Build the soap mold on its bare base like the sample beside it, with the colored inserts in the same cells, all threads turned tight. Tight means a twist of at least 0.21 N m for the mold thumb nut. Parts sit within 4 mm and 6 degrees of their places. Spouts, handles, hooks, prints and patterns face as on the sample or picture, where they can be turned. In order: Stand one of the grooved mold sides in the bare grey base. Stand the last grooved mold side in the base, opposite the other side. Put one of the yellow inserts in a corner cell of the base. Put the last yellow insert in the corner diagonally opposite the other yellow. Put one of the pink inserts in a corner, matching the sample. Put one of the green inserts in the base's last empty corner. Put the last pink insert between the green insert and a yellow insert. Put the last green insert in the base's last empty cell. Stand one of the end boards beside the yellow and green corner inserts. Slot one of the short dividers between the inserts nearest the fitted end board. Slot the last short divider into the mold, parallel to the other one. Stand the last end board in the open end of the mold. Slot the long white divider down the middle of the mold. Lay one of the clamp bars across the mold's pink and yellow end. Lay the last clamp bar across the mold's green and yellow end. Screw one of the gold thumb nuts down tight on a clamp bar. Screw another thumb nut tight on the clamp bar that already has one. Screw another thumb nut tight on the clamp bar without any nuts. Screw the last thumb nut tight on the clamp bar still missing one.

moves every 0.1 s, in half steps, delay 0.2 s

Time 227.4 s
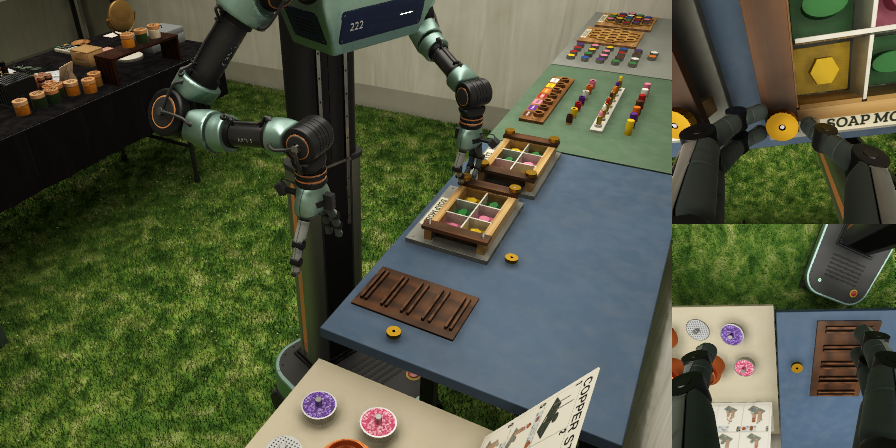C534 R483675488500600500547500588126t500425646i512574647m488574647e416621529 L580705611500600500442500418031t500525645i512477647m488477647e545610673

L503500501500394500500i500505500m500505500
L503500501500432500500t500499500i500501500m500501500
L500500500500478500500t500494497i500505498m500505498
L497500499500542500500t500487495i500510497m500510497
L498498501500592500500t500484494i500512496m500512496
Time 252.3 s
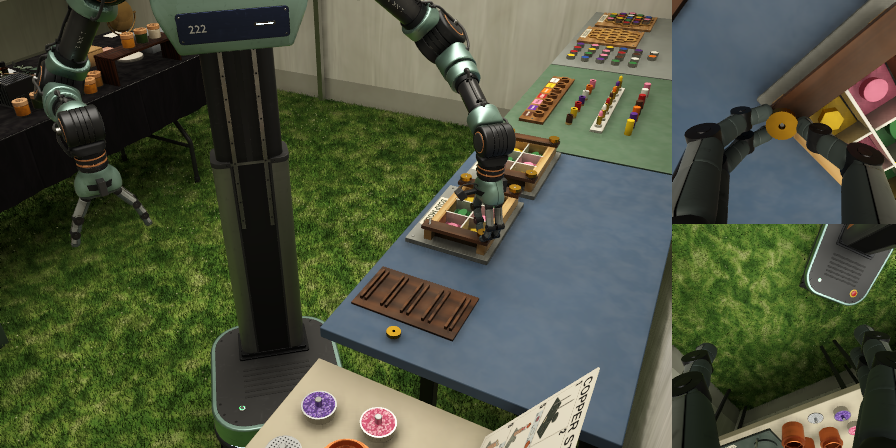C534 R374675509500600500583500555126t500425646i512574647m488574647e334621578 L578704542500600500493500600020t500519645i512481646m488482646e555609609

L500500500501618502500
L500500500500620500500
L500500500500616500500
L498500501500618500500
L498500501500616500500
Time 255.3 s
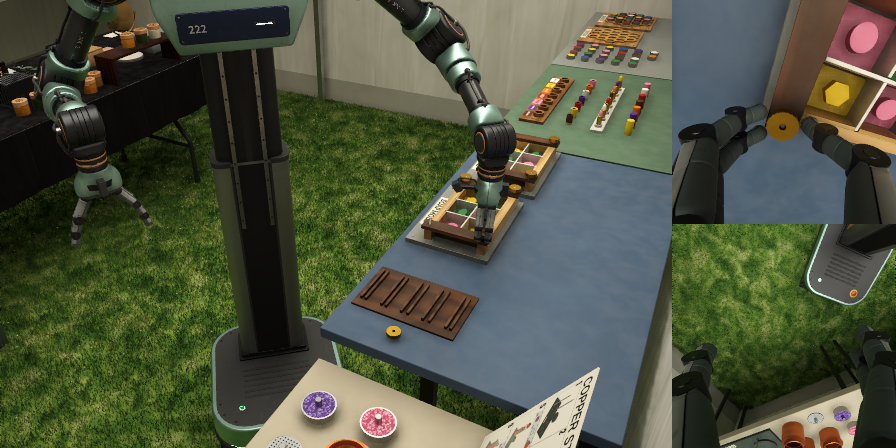C534 R374675509500600500583500555126t500425646i512574647m488574647e334621578 L578705542500600500517500599032t500525645i512476646m488476646e555609609

L498498501500386500500
L497498499500384500500
L497498499500382500500
L497498499500384500500
L498498501500384500500
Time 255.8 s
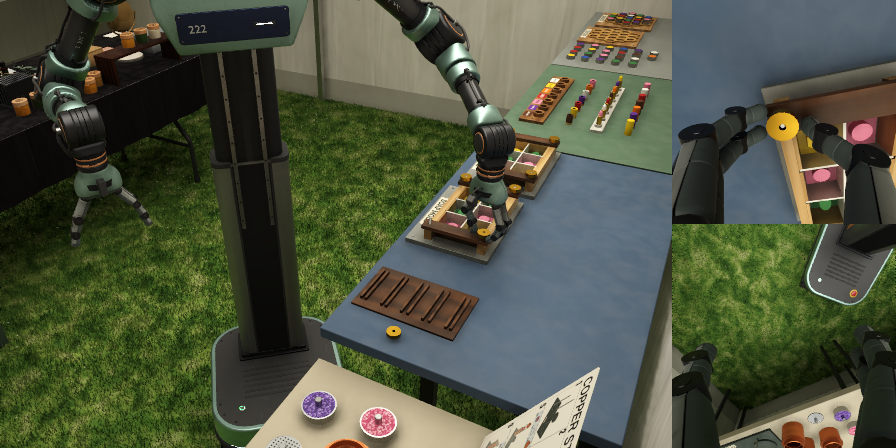C534 R374675509500600500583500555126t500425646i512574647m488574647e334621578 L578704542500600500422500562032t500525645i512476646m488476646e555610609

L498498501500386500500
L500498500500384500500
L499498498500384500500
L500498500500382500500
L500498500500384500500
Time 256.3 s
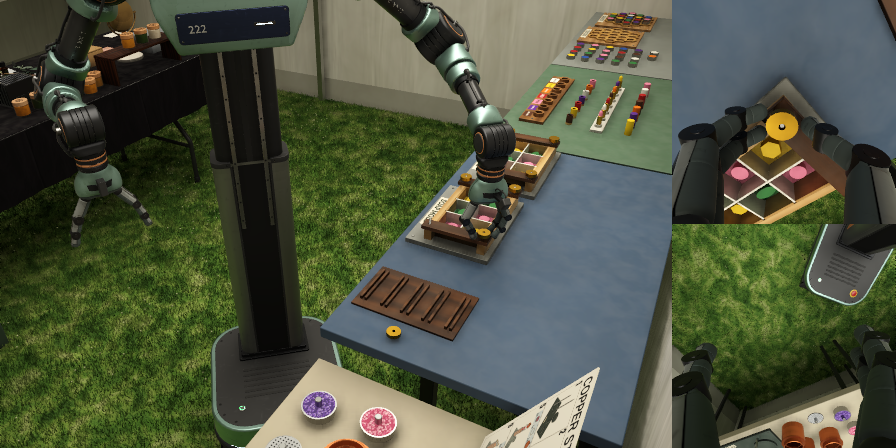C534 R374675509500600500583500555126t500425646i512574647m488574647e334621578 L578704541500600500407500463032t500525645i512476646m488476646e555610608

L500498500500384500500t500496500i500505500m500504500
L500498500500384500500
L501498502502404499500t500496500
L501498502500444500500t500496500i500499500m500504500
L498498501500500500500t500500501i500501500m500499500
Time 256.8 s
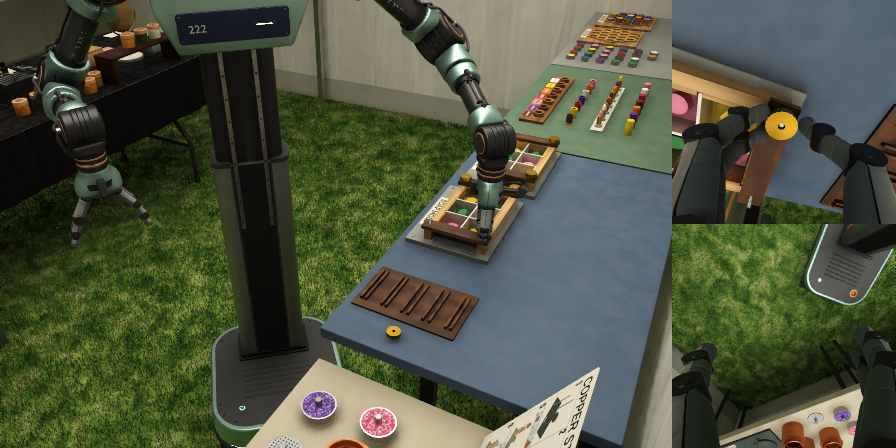C534 R374675509500600500583500555126t500425646i512574647m488574647e334621578 L578704541500600500492500400025t500522645i512480647m488479646e555610608

L498498501500560500500t500491497i500507498m500506498
L496498502500600500500t500482492i500515495m500513495
L499498503499614498500t500477489i500519493m500517494
L499498503499616498500t500481492i500517494m500513496
L499498503500620500500m500513496
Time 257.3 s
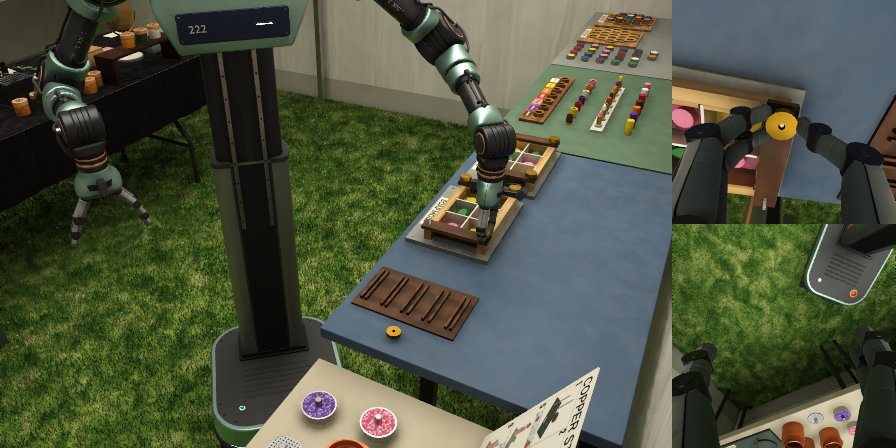C534 R374675509500600500583500555126t500425646i512574647m488574647e334621578 L578704541500600500453500412020t500518645i512481646m488482645e555610608

L499498503500618500500
L499498503500618500500t500483493i500515495m500512496
L499498503500618500500t500484493i500514495m500511496
L499498503500618500500
L501498502500618500500t500484494m500510497
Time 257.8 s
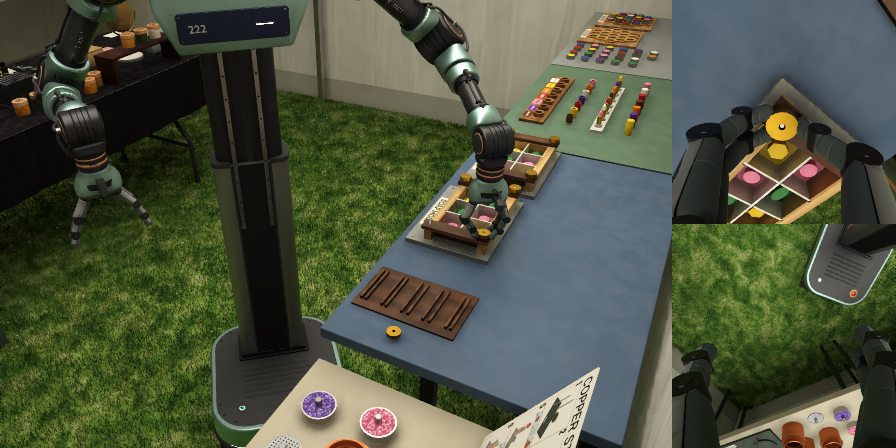C534 R374675509500600500583500555126t500425646i512574647m488574647e334621578 L578705542501600500400501509019t500518644i512482646m488483645e555610609

L501498502500616500500i500513496
L501498502500618500500
L501498502500618500500t500485494
L501498502501616502500t500486494i500512496m500509497
L501498502500618500500
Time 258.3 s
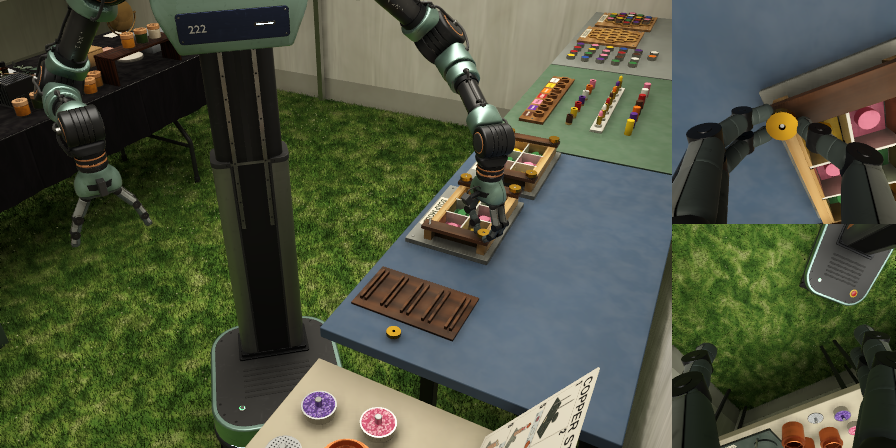C534 R374675509500600500583500555126t500425646i512574647m488574647e334621578 L578704542500600500450501587019t500518645i512482646m488483646e555610609

L502498499500620500500t500487495
L502498499500618500500
L500498500500618500500m500508498
L500498500500616500500i500511496
L499498498500618500500
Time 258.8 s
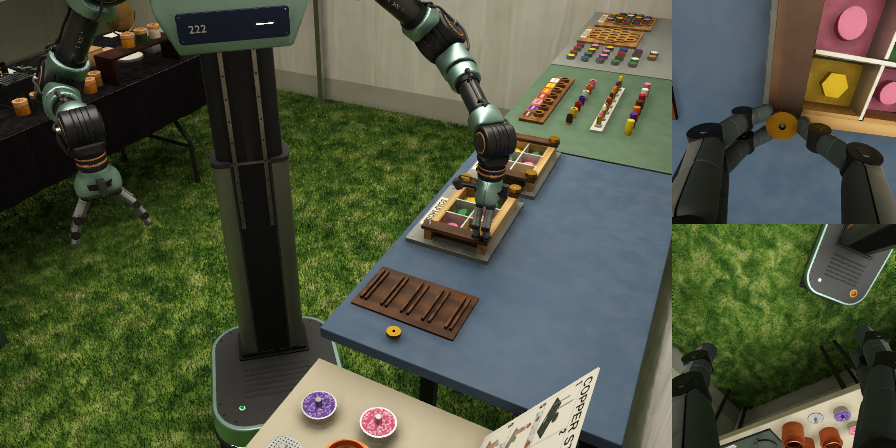C534 R374675509500600500583500555126t500425646i512574647m488574647e334621578 L579705542500600500551500586019t500519645i512482646m488483646e555609609

L499498498500618500500
L499498498499620498500
L499498498499618498500
L499498498500618500500t500488495
L497498499500618500500t500492497i500507497m500505498
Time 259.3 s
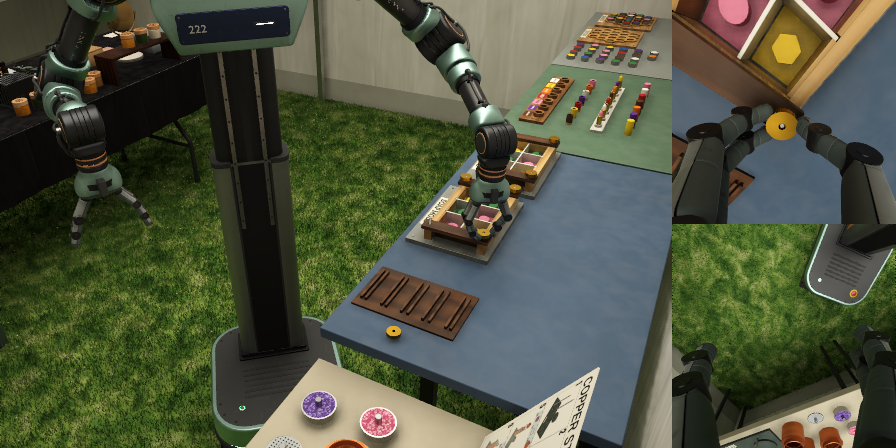C534 R374675509500600500583500555126t500425646i512574647m488574647e334621578 L579705542500600500600500497020t500519645i512482646m488483646e555610608

L497498499500620500500t500498500i500502500m500501500
L497498499500606500500t500501500i500499500m500499500
L498498501500566500500t500502500i500498500m500498500
L498500501499524498500t500503500i500497500m500496500
Lt500503500
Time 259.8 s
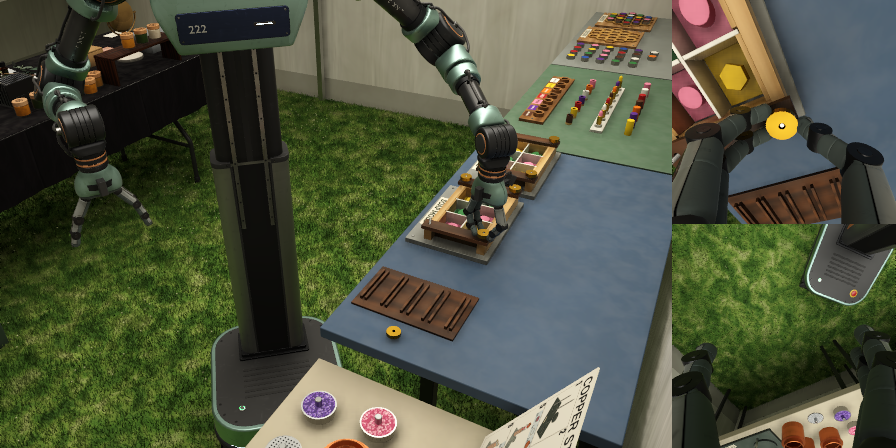C534 R374675509500600500583500555126t500425646i512574647m488574647e334621578 L578704541500600500552501415022t500520645i512480647m488481646e555610608

L501498502500500500500i500498500m500497500
L501498502
Lt500501500i500499500
L498498501500488500500t500501500i500499500m500499500
L498498501500448500500t500501500
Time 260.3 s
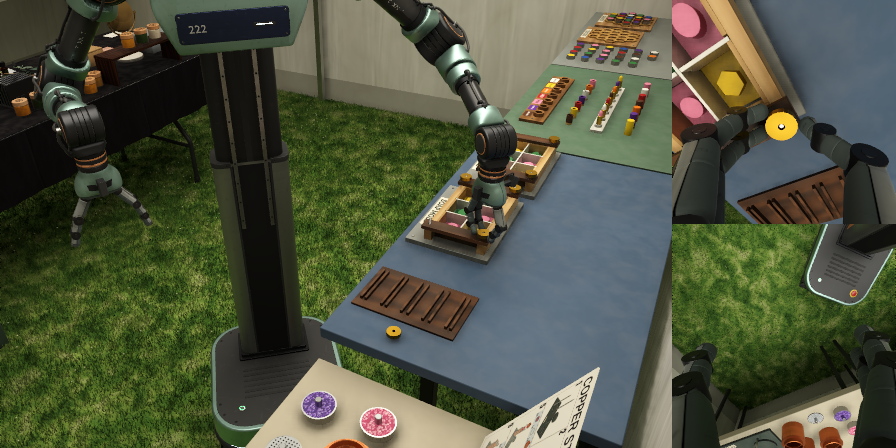C534 R374675509500600500583500555126t500425646i512574647m488574647e334621578 L579705541500600500548500412029t500523645i512477647m488478646e555610608

L499498503500408500500t500501500
L499498503500386500500t500501500
L501498502500384500500m500499500
L499498503500384500500
L499498503500382500500
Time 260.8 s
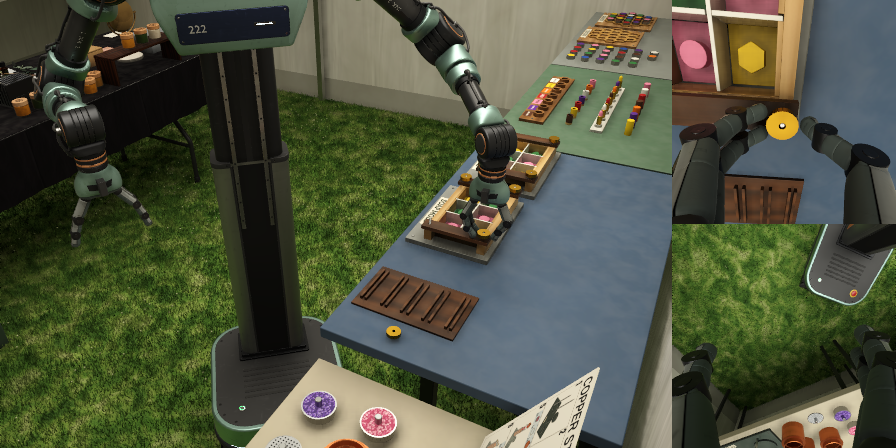C534 R374675509500600500583500555126t500425646i512574647m488574647e334621578 L579705541500600500592500460031t500525645i512476647m488477646e555610608

L499498503500384500500
L499498503500384500500
L497498503500384500500
L497498503500384500500
L497498503500384500500
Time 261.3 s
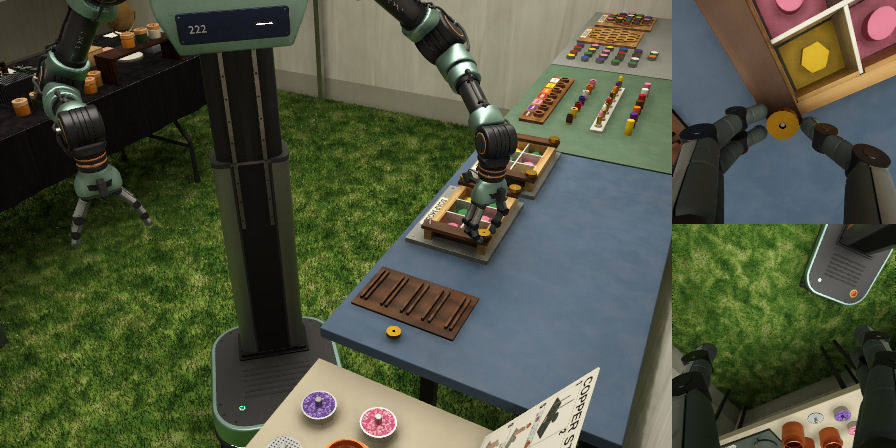C534 R374675509500600500583500555126t500425646i512574647m488574647e334621578 L579705542500600500580500560032t500525645i512476647m488476646e555610608

L497498503500382500500
L498500501500384500500
L498500501500382500500
L498498501500384500500
L496498502500384500500
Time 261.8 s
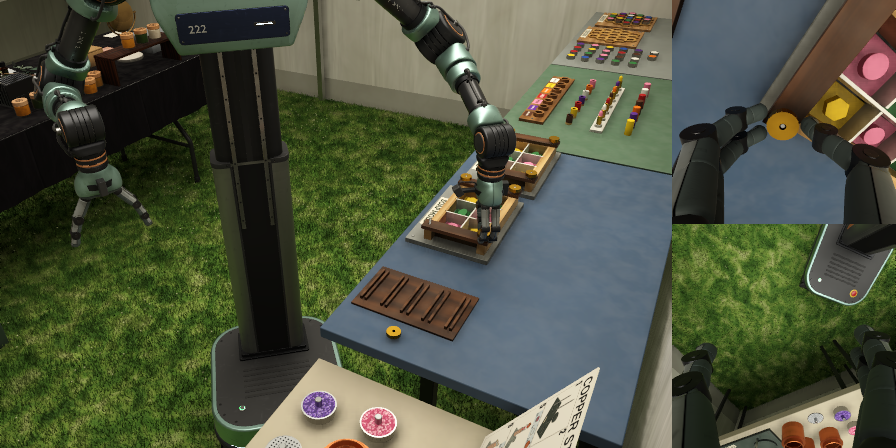C534 R374675509500600500583500555126t500425646i512574647m488574647e334621578 L578705542500600500486500599032t500525645i512476647m488476646e555610609

L498498501500382500500
L497498499500384500500
L497498499500384500500
L497498499500384500500
L500498500500384500500
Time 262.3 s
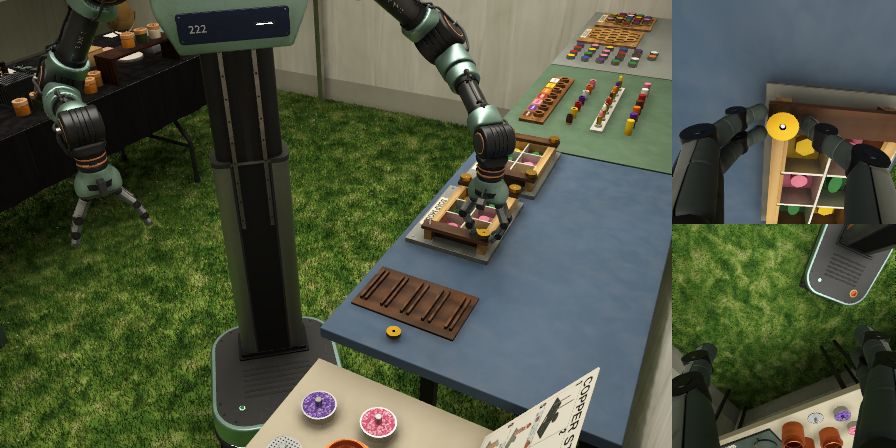C534 R374675509500600500583500555126t500425646i512574647m488574647e334621578 L578705542500600500407500537032t500525645i512476647m488476646e555610609

L500498500500384500500
L500498500500384500500
L500498500500384500500
L500498500500382500500t500497500i500504500m500503500
L500498500500384500500t500495500i500506499m500504500
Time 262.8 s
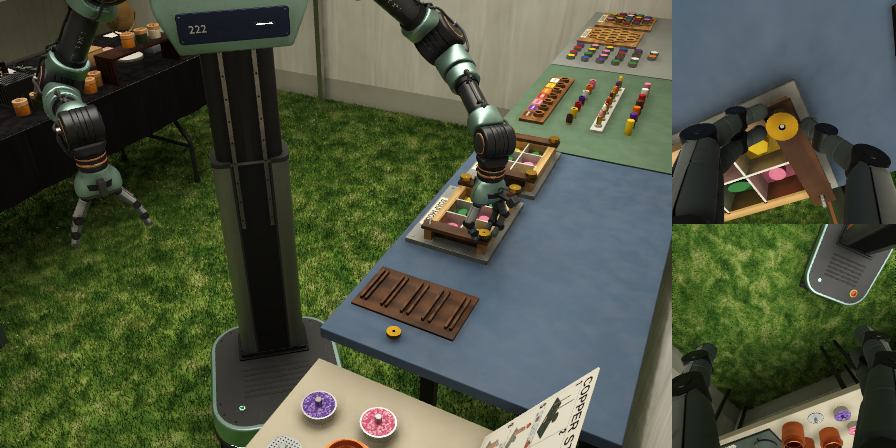C534 R374675509500600500583500555126t500425646i512574647m488574647e334621578 L578705541500600500422500438032t500525645i512476647m488476646e555610608

L500498500500384500500i500506500
L500498500500418500500t500496500m500504500
L498498501500462500500t500499500i500501500m500501500
L496498502500526500500t500492497i500507497m500506498
L496498502499580498500t500486494i500512495m500510496
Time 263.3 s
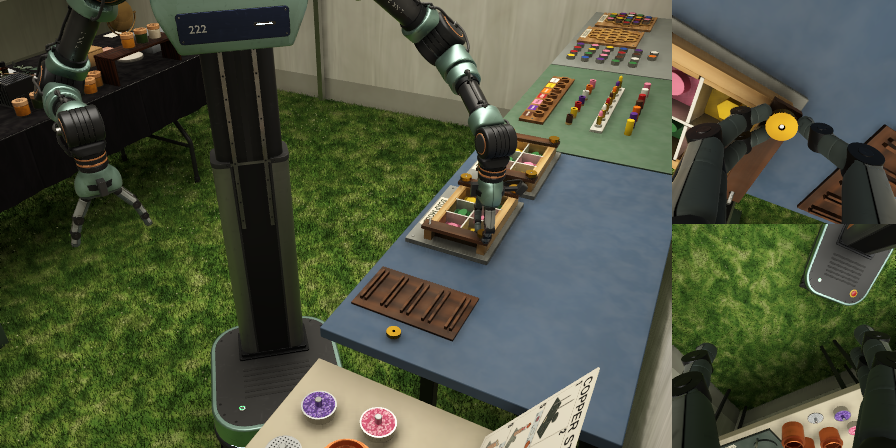C534 R374675509500600500583500555126t500425646i512574647m488574647e334621578 L579705541500600500499500400024t500521645i512480647m488480646e555610608

L496498502499610498500t500487495m500508497
L496498502500618500500t500488496m500508498
L499498503500618500500t500488496
L499498503500620500500i500511497
L499498503500616500500
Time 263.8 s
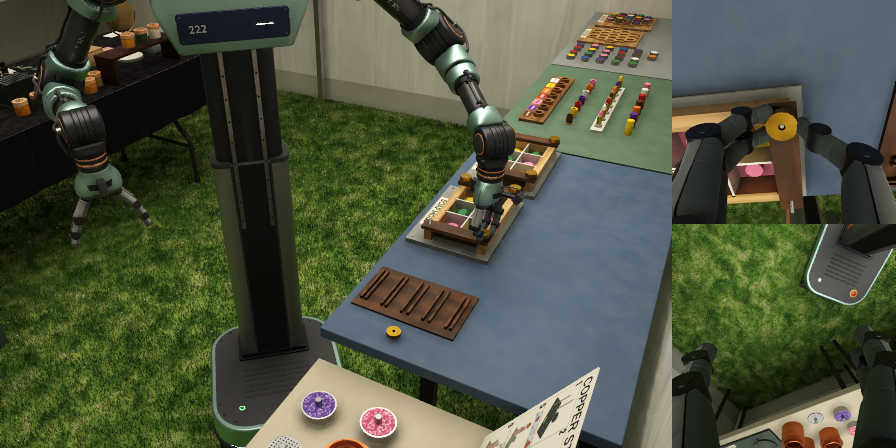C534 R374675509500600500583500555126t500425646i512574647m488574647e334621578 L578705541500600500429500430020t500518645i512482646m488482646e555610608

L499498503500616500500
L499498503500618500500t500489496i500510497m500507498
L499498503500620500500i500509497m500506498
L501498502500620500500t500490496
L501498502500618500500
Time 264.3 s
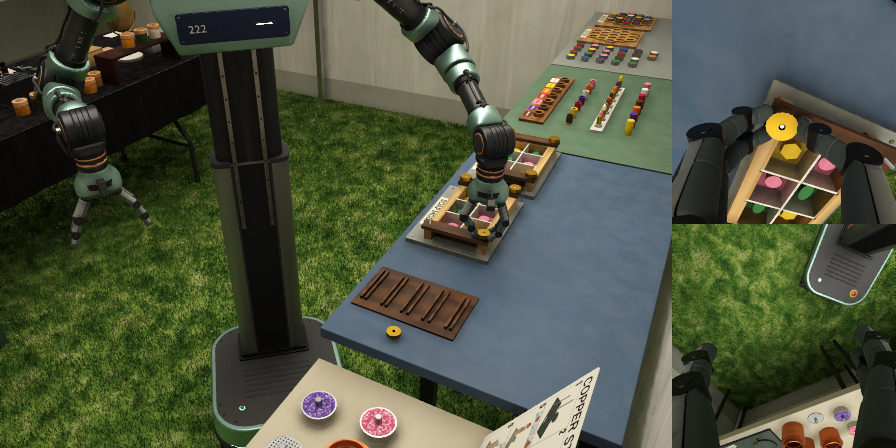C534 R374675509500600500583500555126t500425646i512574647m488574647e334621578 L578705542500600500407500538020t500519645i512482646m488482646e555610609

L501498502500616500500
L501498502500620500500
L501498502500618500500
L503498501500618500500
L502498499500620500500
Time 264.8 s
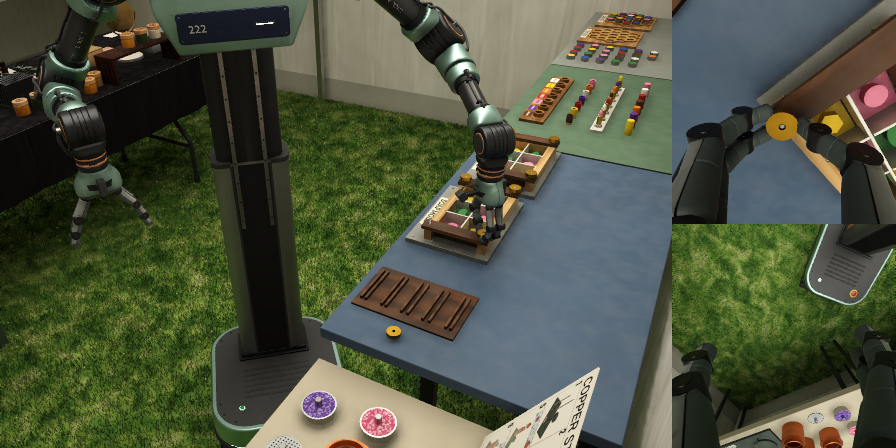C534 R374675509500600500583500555126t500425646i512574647m488574647e334621578 L578705542500600500477500597020t500519645i512482646m488482646e555610609

L502498499500620500500
L502498499500618500500t500488496i500510497m500507498
L502498499500618500500t500486495i500512496m500508497
L499498498500620500500m500509497
L499498498500616500500
